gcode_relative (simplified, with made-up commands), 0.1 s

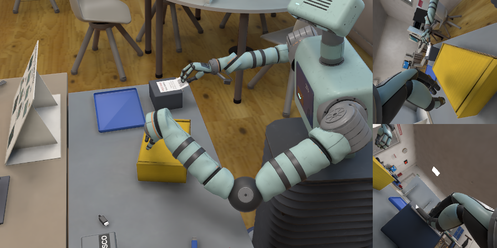R 451 -392 90, 75 16 -65, 63 13 76, 0, tips 13 33 104, 18 42 105, 4 43 105. L 585 41 138, 36 -11 -93, 14 99 -6, 16, tips 13 -25 104, 18 -54 105, 4 -54 105. Base. Camera 536 1090 1025, -5 -79 -61, -100 6 0

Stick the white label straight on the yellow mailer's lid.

T1 G91 G1 X1.6 Y0.0 Z7.3
T2 G91 G1 X0.0 Y0.0 Z0.0 A0.0 B0.0 C0.0 S16.2
